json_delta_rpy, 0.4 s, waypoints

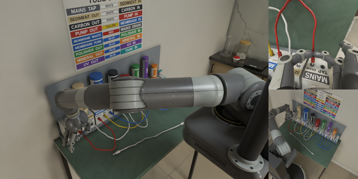R 607 373 942, 9 -17 -98, -12 98 -18, 0, tips 0 -12 159, 30 94 176, 0 9 160, -30 103 174. Base. Camera -139 623 1715, 65 -53 -55, -63 -78 0

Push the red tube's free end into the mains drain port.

{"arm": {"position": {"x": 3.8, "y": -1.6, "z": -3.2}, "rotation": {"roll": 0.1, "pitch": -0.1, "yaw": 0.0}, "thumb": {"thumb_x": 0.0, "thumb_y": 17.6, "thumb_z": -12.5}, "index": {"index_x": 0.0, "index_y": 0.9, "index_z": 0.6}, "middle": {"middle_x": 0.0, "middle_y": -25.0, "middle_z": -17.5}, "ring": {"ring_x": 0.0, "ring_y": 4.9, "ring_z": -3.3}}}
